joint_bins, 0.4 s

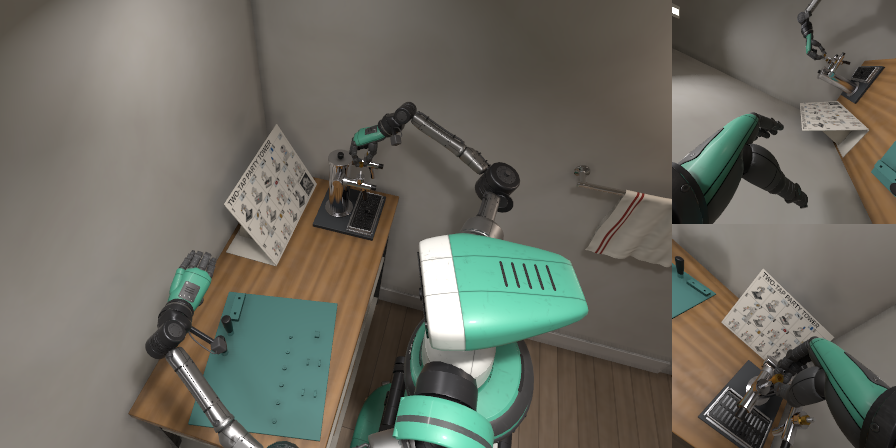R joints 91 104 -67 90 108 -71 -23, 407 -577 1093, 5 3 -100, 98 17 6, 5, tips 14 35 124, 24 58 126, 6 53 125, -10 43 56, -22 42 51. L joints 89 30 -57 66 122 -60 -76, 642 28 1161, 42 -50 -76, 14 86 -49, 96, tips 15 12 123, 21 -106 124, 4 -106 125, -13 -107 122, -28 -104 102. Torso joints 250. Base. Camera 169 502 2084, 18 -62 -76, -95 -30 2

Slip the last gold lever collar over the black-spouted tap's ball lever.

127 129 126 129 129 131 127 0 128 128 128 128 128 128 128 128 128 128 128 128 128 128 128 128 128 128 128 128 128 128 255 128 128 128 128 128 128 128 128 128 128 128 128 128 128 128 128 128 128 128
